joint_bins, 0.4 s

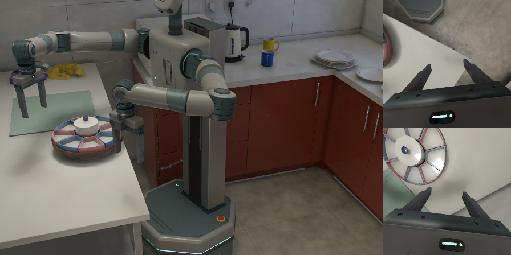R joints 98 13 -81 64 -88 103 -66, 726 -70 249, 0 0 -100, 89 46 0, 100. L joints 99 62 -91 111 -83 95 -116, 544 373 180, 0 0 -100, -26 97 0, 104. Torso joints 673. Base. Camera 1264 1701 1104, -53 -70 -48, -79 61 0

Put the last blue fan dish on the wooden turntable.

done
